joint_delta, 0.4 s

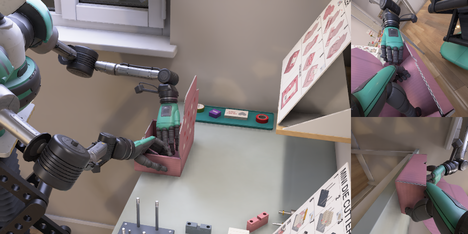R joints 71 33 -111 109 -16 -46 34, 472 20 827, 79 -10 -60, 16 98 6, 4, tips 12 37 124, 21 56 124, 4 57 125, -13 57 122, -29 55 109. L joints 36 38 -36 87 79 -76 -79, 481 160 819, 17 0 -99, 16 99 3, 83, tips 14 6 121, 21 -92 125, 4 -92 125, -12 -92 122, -28 -94 108. Torso joints 287. Base. Camera 504 -1256 1704, 0 88 -48, 100 1 2

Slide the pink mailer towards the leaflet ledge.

R521469470480536479467496t506520492i499493497m500496498r501496498l502498500 L503499496492493498498506t500504498i502498501m500500500r500500500l500500500 T499 B500500500
